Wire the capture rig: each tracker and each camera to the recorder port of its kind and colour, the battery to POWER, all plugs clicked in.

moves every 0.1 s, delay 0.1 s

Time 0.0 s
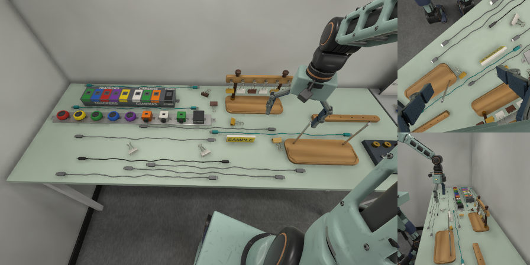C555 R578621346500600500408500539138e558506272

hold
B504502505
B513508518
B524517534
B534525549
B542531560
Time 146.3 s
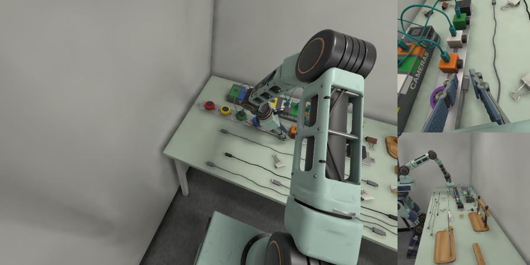C555 R599673365570571493491500400031e559551321

R499507497
R497503495
R496503491
R494503488
R495503488
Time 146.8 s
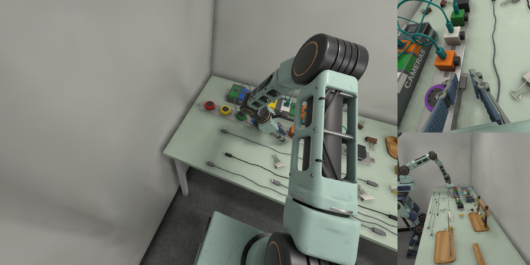C555 R598675364571570494491501400031e558552322

R496503490
hold
R499499499500500500500
R500500500
hold
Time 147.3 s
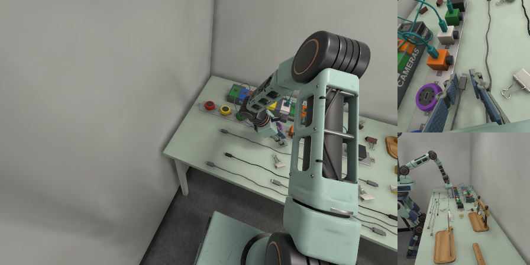C555 R597676360570571494491500400030e557551322

R500500500
R498500502500501500500
R496500504
R493500505500502500500
R492500506500503500500
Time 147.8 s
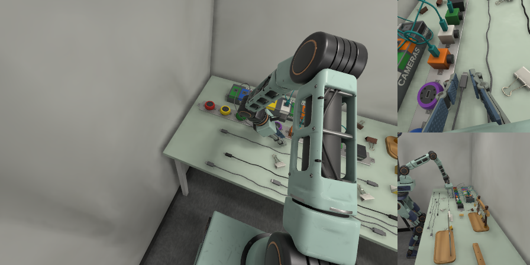C555 R596676361571571493490500401030e557551322

R495502504
R499504502499501500500
R500504500
R500503500
hold
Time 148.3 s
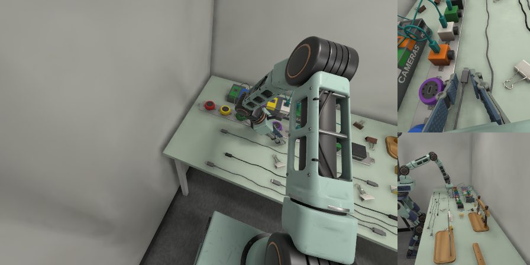C555 R594677363570570490487500401030e556554323

hold
R500502500500500501490
R500502500500500501490
R499502500500500500490
R500502499500500500477
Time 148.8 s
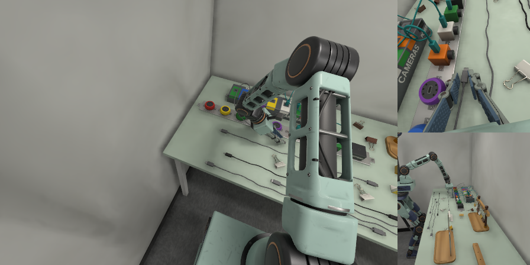C555 R594677363570571490487500401021e556554323

hold
hold
R500501500
hold
hold
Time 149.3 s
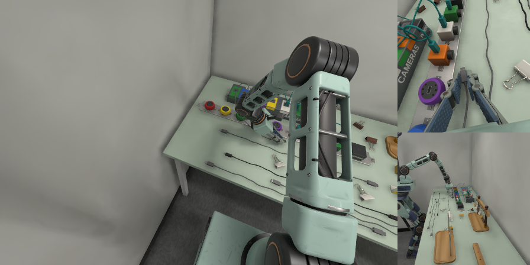C555 R594677363570571490487500401015e556554323

hold
R500497501
R499490501500501502500
R500478503501505504500e512485490
R500468505502509507500
R500463507502512510500
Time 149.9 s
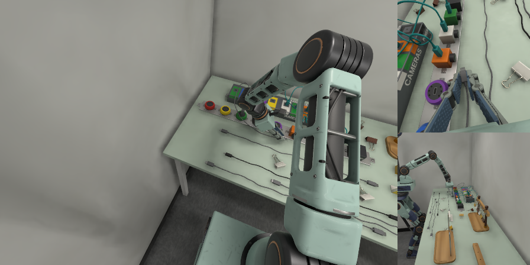C555 R594671364567574488482500402015e558550321

R498461509502514511500
R497462511503515512500
R495464513504514512500
R493464515505514511500
R492466516505515511500
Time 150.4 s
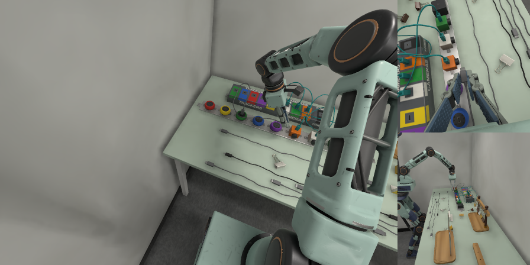C555 R592650369545587479457500410015e566540313

R491470517506515511500
R490471519507514510500
R488473520507514509500
R486475521507515509500
R486479522508515509500
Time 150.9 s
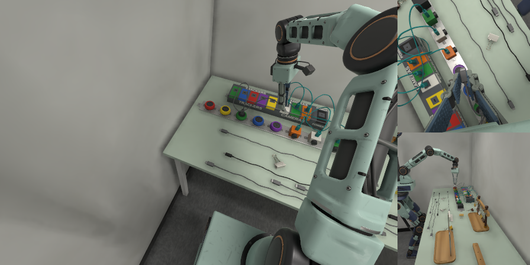C555 R586634380522596481434500425015e570538310

R485482522509514509500
R484484523510514508500
R483486524510514508500
R482489524510514507500
R481492524511515507500e503498498
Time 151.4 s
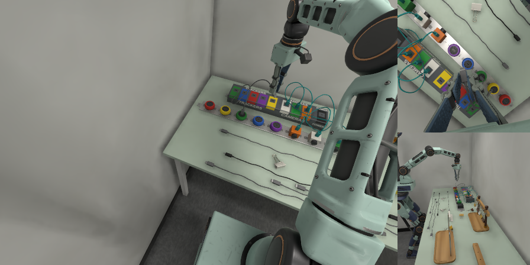C555 R579626391505600493418500443015e571539310

R481494524511515506500e502496496
R482496524511514505500e500495496
R481499524512514505500
R481502524512515504500
R482504524512515503500
